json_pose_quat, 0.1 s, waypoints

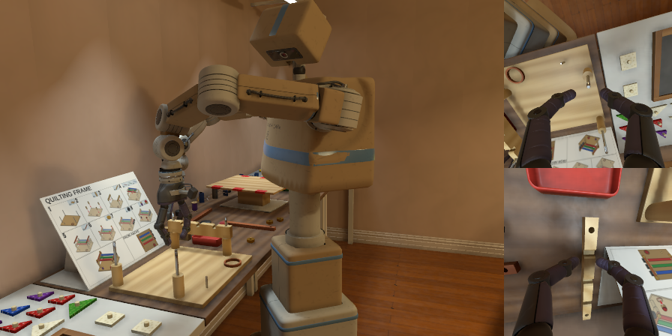R 387 -380 59, 10 14 -99, 60 78 17, 25, tips 0 -21 146, 0 20 146. L 419 130 182, -1 4 -100, 76 65 2, 37, tips 0 27 146, 0 -27 146. Base. Camera 480 1178 548, -25 -95 -18, -97 26 -3
{"right": {"position": [0.387, -0.380, 0.059], "rotation": [0.027, 0.318, 0.944, 0.081], "gripper": 0.025, "thumb": [0.000, -0.021, 0.146], "index": [0.000, 0.020, 0.146]}, "left": {"position": [0.419, 0.130, 0.182], "rotation": [0.013, -0.416, -0.909, -0.014], "gripper": 0.037, "thumb": [0.000, 0.027, 0.146], "index": [0.000, -0.027, 0.146]}, "base": [0.000, 0.000, 0.000]}

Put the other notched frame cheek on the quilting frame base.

{"right": {"position": [0.386, -0.380, 0.049], "thumb": [0.000, -0.022, 0.146]}, "left": {"position": [0.419, 0.131, 0.181]}}
